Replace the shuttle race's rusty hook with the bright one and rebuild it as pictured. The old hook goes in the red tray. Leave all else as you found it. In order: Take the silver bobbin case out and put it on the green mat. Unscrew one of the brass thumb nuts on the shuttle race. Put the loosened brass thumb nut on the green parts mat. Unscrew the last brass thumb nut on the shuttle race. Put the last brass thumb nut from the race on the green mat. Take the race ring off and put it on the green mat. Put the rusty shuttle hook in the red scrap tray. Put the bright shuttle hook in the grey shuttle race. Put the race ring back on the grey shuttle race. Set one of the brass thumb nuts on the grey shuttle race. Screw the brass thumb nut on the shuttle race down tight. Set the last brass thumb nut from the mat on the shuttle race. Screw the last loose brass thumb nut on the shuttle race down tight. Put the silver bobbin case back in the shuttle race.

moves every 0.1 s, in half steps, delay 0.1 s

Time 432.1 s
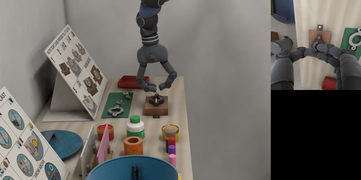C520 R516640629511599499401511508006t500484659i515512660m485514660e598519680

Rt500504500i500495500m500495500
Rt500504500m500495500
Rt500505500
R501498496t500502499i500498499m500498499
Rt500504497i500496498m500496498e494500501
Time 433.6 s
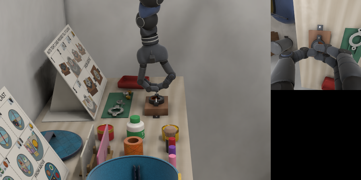C520 R516640629511599499401511508000t500492657i515505659m485505659e593511681

Re495496503
hold
hold
hold
hold
hold
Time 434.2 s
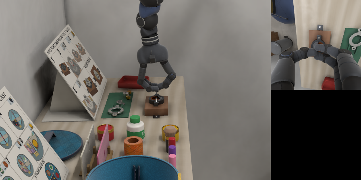C520 R516640629511599499401511508000t500492657i515505659m485505659e592510682

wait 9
R492502500501498488500t500501499i500499499m500499499
R481506504499498477500t500493501i500508501m500508501
R473512501498498473500t500483502i500512500m500512500
R475512501499498473500t500482502i500518501m500518501
R478514499500500471500t500484501i500518501m500518501
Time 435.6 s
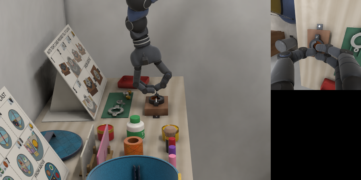C520 R512642630524597498403524507003t500485658i515511659m485511659e583511674

R480514500500500471500e415524419
R480516500499500473500e413524408
R482516500499500475500t500499499e418522403
R488508498499500484500e445518431
Re474510468
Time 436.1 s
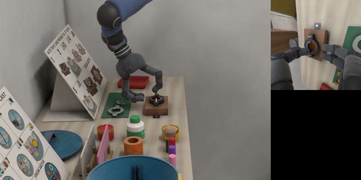C520 R507647631548588496412548506036t500469659i515528660m485528660e562515653

hold
hold
hold
hold
R500498498
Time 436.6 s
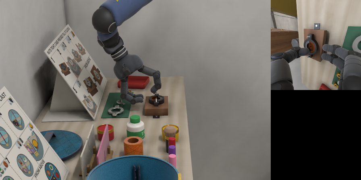C520 R506647630550586496414550506036t500470658i515529660m485529660e559516649

R502500498
R503510496500494500500
R501520494500488500500
R499520494
R501514496
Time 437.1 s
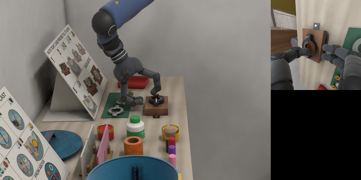C520 R506650630550586498414550502036t500470658i515529660m485529660e558517648

R506508499
R509502498502500502500
R509494498502500511500
R511490498500500518500
R513488499499500524500t500498502
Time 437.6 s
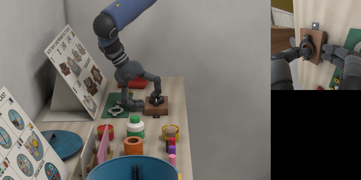C520 R507652630548588499412548502035t500471657i515529660m485529660e559517651

R513488499501500525500t500498503
R515490499500500520500m500499500
R515494497499500514500
R511498496
R507500497t500496504
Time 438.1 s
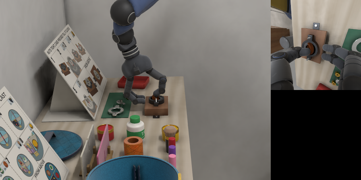C520 R509649630532595500405532501033t500473657i515529660m485528660e572513665

hold
Rt500495504
R507502497501500504500t500497502i500499500m500499500
R511500498501500513500e527512536
R515496499499500522500t500498501e553522566
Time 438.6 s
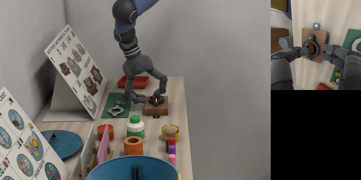C520 R509649630531595500405531501033t500472658i515529660m485528660e573513666

R516494499499500526500t500500501i500498499m500498499e562524572
R516496499501502527500t500502500i500497499m500497499e558528565
R515498497500502520500t500503499i500496498m500496498e545524550
R513500497499500512500t500501500i500497499m500497499e532516533
R513500497501500506500t500501501i500497499m500497499
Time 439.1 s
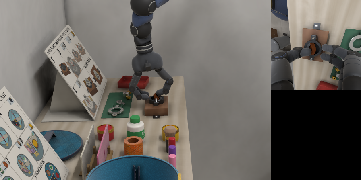C520 R512647630512599500401512502026t500476656i515525659m485525659e587517681

R513500497t500500502i500498500m500498500
R513500497500500500500t500501502i500498500m500498500
R513500497t500502501i500497500m500497500
R509500498500500498500i500497500m500497500
Rt500495504i500501501m500502501
